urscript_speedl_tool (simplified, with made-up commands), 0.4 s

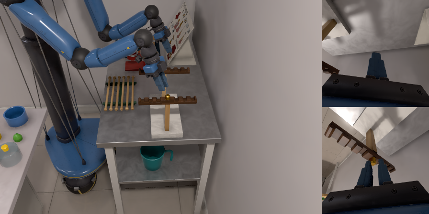R 17 716 932, 36 92 -16, 50 -4 86, 18. L 53 774 1337, 43 89 -16, 36 0 93, 0. Base. Camera 989, 1 67 74, 100 -1 0

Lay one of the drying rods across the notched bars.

right: speedl(in_tool([0.227, 0.032, -0.026, -0.02, 0.10, 0.48]), a=5)
right: rq_move(201)
left: speedl(in_tool([0.000, 0.000, 0.000, 0.00, 0.00, 0.00]), a=5)
left: rq_move(255)
set_base([-0.002, 0.000, 0.000])
